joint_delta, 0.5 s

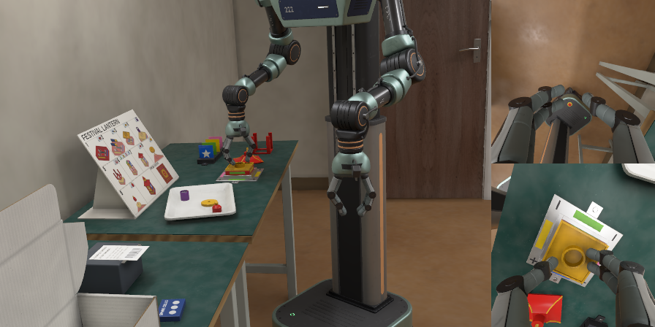R joints -38 12 111 10 -71 29, 196 -290 63, 2 -1 -100, 91 -41 2, 42, tips 0 -31 144, 12 27 146, -12 29 146. L joints 10 20 72 20 -83 126, 461 394 94, 1 0 -100, 68 -74 0, 26, tips 0 22 146, 12 -20 146, -12 -20 146. Torso joints 917. Base. Camera 1536 1177 583, -66 -71 -26, -72 70 -7

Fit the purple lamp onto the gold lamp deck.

R619467478483399323501t500501501i500502500m500500500 L501500499500500500501t500500500i500500500m500500500 B500500500
